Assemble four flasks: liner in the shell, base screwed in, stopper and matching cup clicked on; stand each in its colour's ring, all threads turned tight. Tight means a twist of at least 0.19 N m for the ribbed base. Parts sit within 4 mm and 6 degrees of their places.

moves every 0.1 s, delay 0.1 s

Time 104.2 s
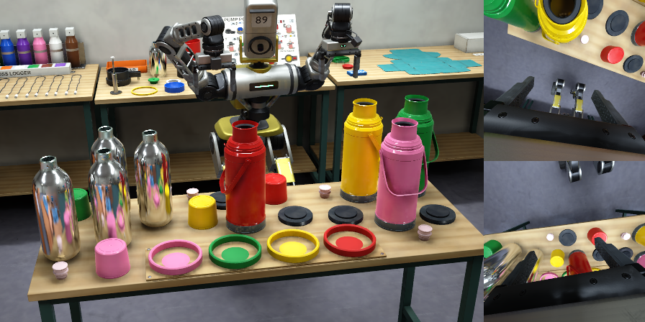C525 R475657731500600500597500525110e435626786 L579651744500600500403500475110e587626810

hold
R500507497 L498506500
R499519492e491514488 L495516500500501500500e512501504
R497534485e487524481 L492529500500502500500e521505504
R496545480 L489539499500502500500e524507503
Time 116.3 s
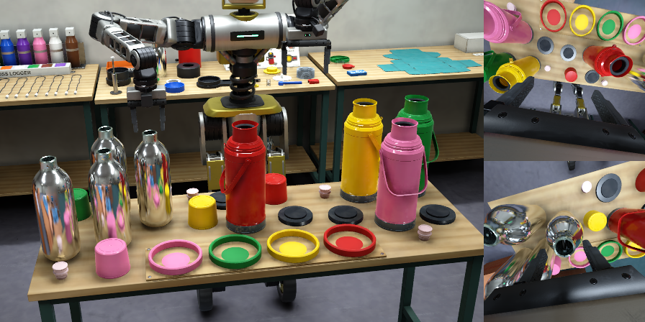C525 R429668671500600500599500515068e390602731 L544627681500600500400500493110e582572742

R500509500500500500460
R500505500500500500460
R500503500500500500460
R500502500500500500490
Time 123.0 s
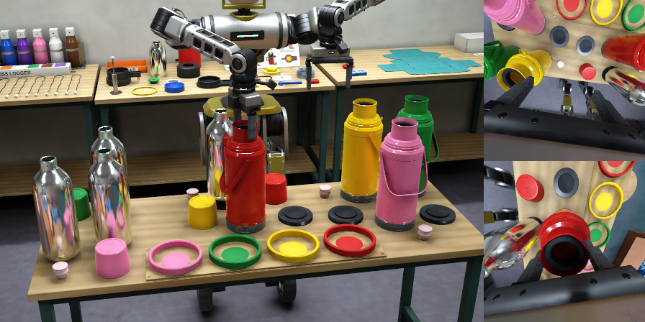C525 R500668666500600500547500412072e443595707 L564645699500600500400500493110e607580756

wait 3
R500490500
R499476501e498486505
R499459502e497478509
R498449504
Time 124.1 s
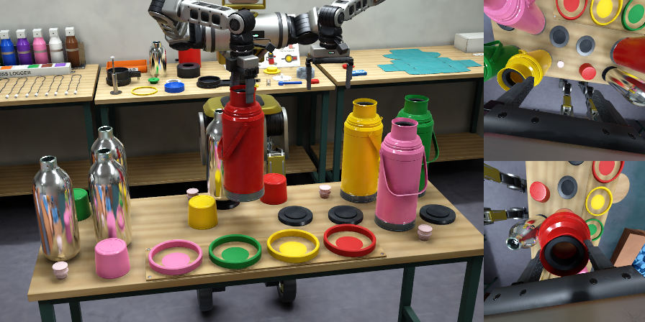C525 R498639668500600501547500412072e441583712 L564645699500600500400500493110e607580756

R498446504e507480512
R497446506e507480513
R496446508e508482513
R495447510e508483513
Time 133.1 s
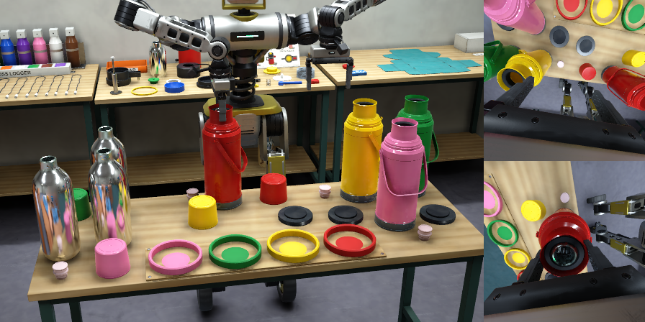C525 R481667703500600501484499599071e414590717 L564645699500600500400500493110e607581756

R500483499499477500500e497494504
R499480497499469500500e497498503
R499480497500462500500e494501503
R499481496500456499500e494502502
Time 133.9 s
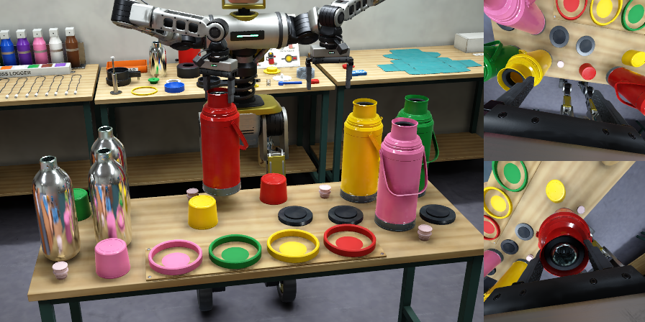C525 R480653700500600500408500539071e411589719 L564645699500600500400500493110e607580756

R497485493500451499500e496505500
R496487492500451500500e497504500
R496489492500452500500e497505499
R496491491499452500500e497506499
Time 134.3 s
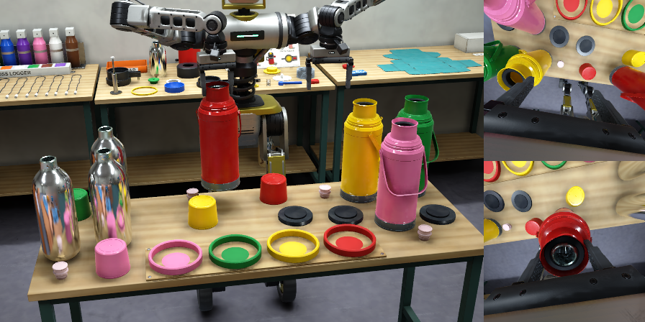C525 R479647697500600500405500469071e410591719 L564645699500600500400500493110e607580756

R496492490500451500500e496507499
R495493489500451500500e498508498
R494495488500451500500e498507498
R494496487499451500500e498506499
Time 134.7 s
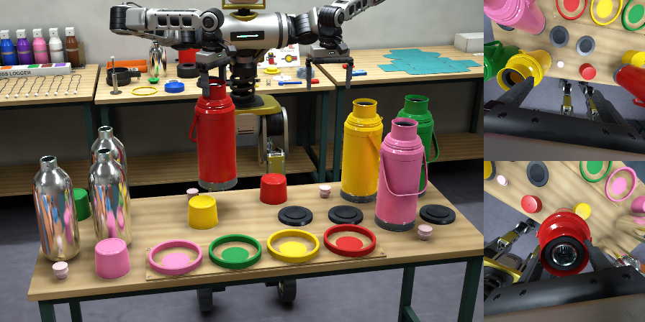C525 R477645693500600500449500414071e409594718 L564645699500600500400500493110e607580756

R493497486500452500500e498506499
R493497485500452500500e499507498
R493497484500452500500e499507498
R493498485499451500500e499507498
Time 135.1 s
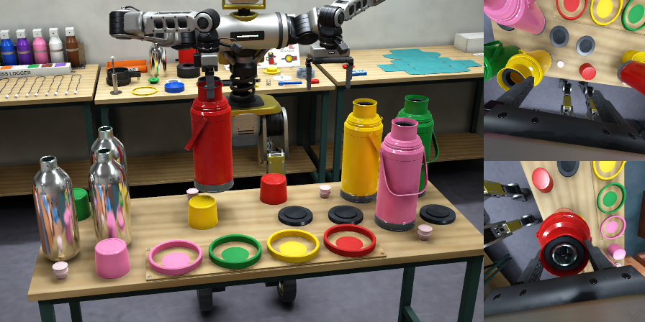C525 R474644687500600500518500402071e408597717 L564645699500600500400500493110e607580756

R493499485499451500500e500506498
R493498485500451500500e500506498
R492498485500451501500e501505498
R493498485500451500500e501504498
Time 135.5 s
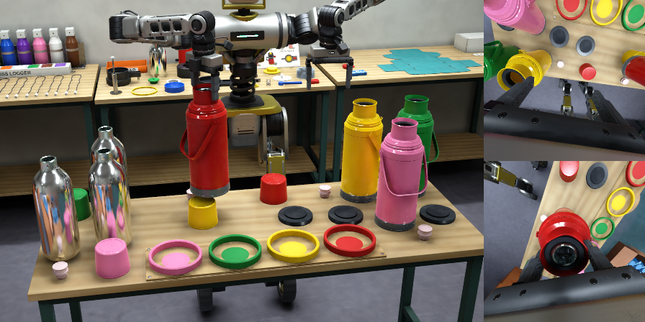C525 R471645680500600500579500438071e408601716 L564645699500600500400500493110e607580756

R494499487499452500500e501504498
R494499488499452500500e502503498
R495499489499454501500
R496499491500458501500
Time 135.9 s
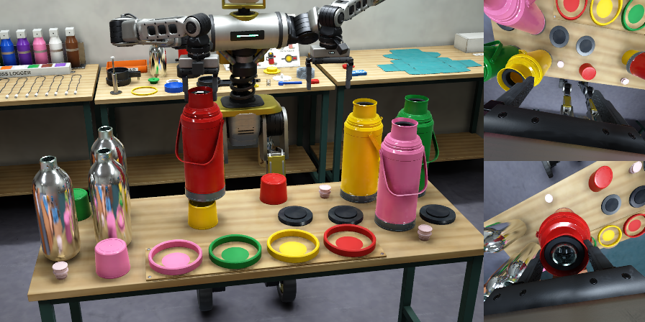C525 R468645674500600499600500505071e409603715 L564645699500600500400500493110e607580756

R497498492500465500500
R497498494500473500500
R498498496500481500500
R498499497500489500500
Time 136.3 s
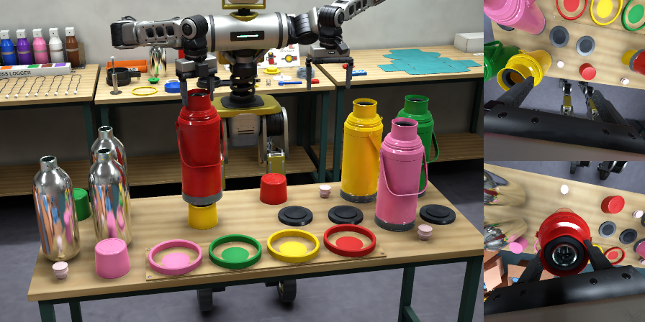C525 R466645670500600500584500555071e410604714 L564645699500600500400500493110e607580756

R499504498500495500500
R500509500
R500510501
R500509501
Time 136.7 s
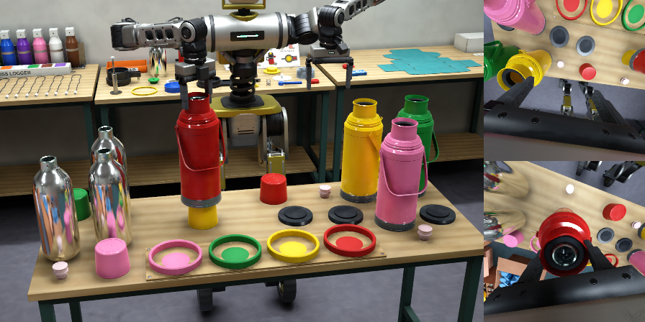C525 R465648670500600500577500564071e409606714 L564645699500600500400500493110e607580756

R500507501
R501509501
R500510500
R500510500
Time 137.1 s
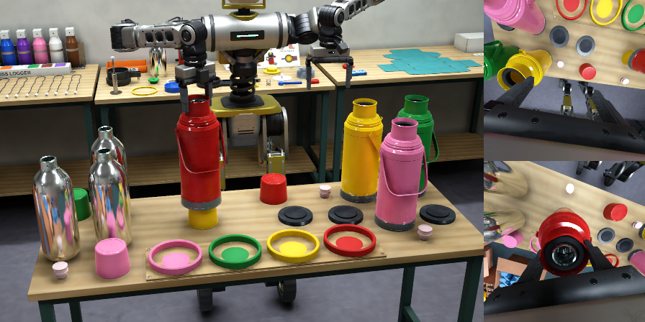C525 R465649670500600499577500563071e409607714 L564645699500600500400500493110e607580756

R500510500
hold
R500510500500503500500
R500513500500519500500
R500516500501537500500
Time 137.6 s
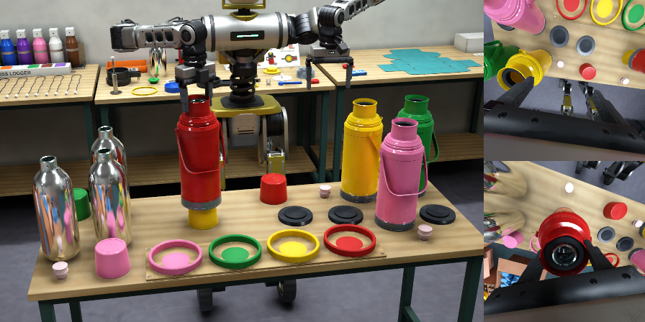C525 R465649670501600499580500560071e409607714 L564645699500600500400500493110e607580756

R500518500501546500500
R500519501502548500500
R500520501502549500500
R500521501503549500500
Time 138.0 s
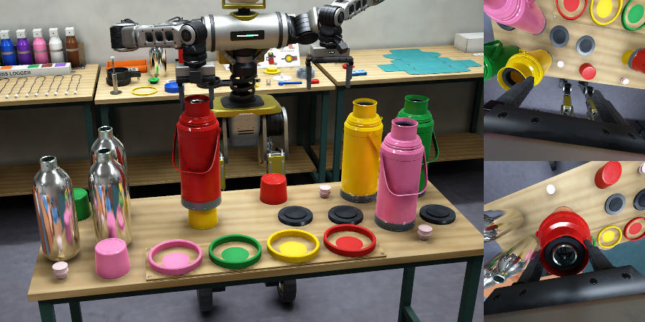C525 R465650670500600497600500498071e409607714 L564645700500600500400500493110e607580756

R500521501503548499500
R500521501503548498500
R500521500502548498500
R500521500502549498500
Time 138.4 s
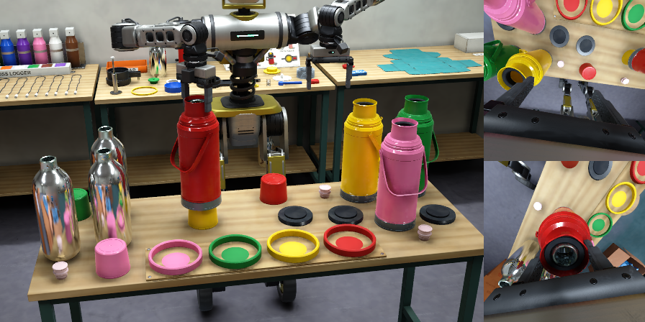C525 R465650670500600498575499433071e409606714 L565645700500600500400500493110e607580756

R501521500502549498500
R500521500502548498500
R500521500502548499500
R500521500502549499500
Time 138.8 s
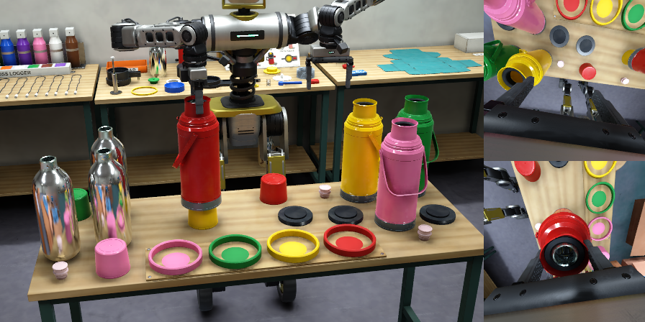C525 R465650670500600498514498401071e409606714 L564645700500600500400500493110e607580756

R500521500502549499500
R500521500502548499500
R500521501502548500500
R500520501502549500500
